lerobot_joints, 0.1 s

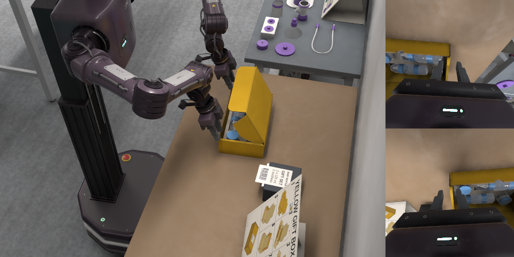R joints 95 33 -117 110 -63 -23 165, 472 -128 111, 31 -3 -95, 2 100 -3, 32. L joints 94 36 -116 110 -62 -23 160, 478 137 111, 31 2 -95, 1 100 3, 32. Torso joints 792. Base. Camera 702 -1285 1456, -18 64 -74, 98 21 -6
{"right_j1.pos": 94.6, "right_j2.pos": 33.3, "right_j3.pos": -116.9, "right_j4.pos": 110.2, "right_j5.pos": -62.8, "right_j6.pos": -22.6, "right_j7.pos": 165.4, "right_grip.pos": 29, "left_j1.pos": 93.6, "left_j2.pos": 35.9, "left_j3.pos": -115.8, "left_j4.pos": 109.8, "left_j5.pos": -61.9, "left_j6.pos": -22.8, "left_j7.pos": 160.1, "left_grip.pos": 29, "t1.pos": 792.0, "forward.pos": 0.0, "left.pos": 0.0, "turn_left.pos": 0.0}

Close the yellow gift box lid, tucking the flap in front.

{"right_j1.pos": 92.2, "right_j2.pos": 32.5, "right_j3.pos": -116.1, "right_j4.pos": 109.2, "right_j5.pos": -60.2, "right_j6.pos": -28.0, "right_j7.pos": 164.4, "right_grip.pos": 65, "left_j1.pos": 93.6, "left_j2.pos": 35.9, "left_j3.pos": -115.9, "left_j4.pos": 109.6, "left_j5.pos": -61.8, "left_j6.pos": -22.8, "left_j7.pos": 160.0, "left_grip.pos": 29, "t1.pos": 792.7, "forward.pos": 0.1, "left.pos": 0.1, "turn_left.pos": 0.0}
